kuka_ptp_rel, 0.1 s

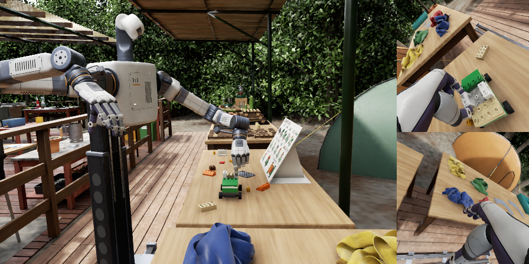R joints 83 115 -72 131 -92 61 -160, 358 -451 357, 0 0 -100, 100 0 0, 96, tips 15 -12 123, 21 106 124, 4 106 125, -13 107 122, -28 104 102. L joints 43 43 -60 97 75 -55 -30, 514 122 99, 0 -1 -100, -35 94 -1, 15, tips 16 -26 124, 15 -66 125, 6 -45 62, -10 -43 56, -22 -41 51. Torso joints 731. Base. Camera 985 -1054 468, -48 87 -15, 88 48 -4

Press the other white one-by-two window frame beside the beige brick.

R: PTP_REL {A1 -0.03, A2 -0.10, A3 0.01, A4 -0.04, A5 -0.04, A6 0.03, A7 0.05}
L: PTP_REL {A1 -0.08, A2 -0.19, A3 -0.05, A4 -0.39, A5 0.02, A6 0.13, A7 -0.27}
L: GRIP(0.4)
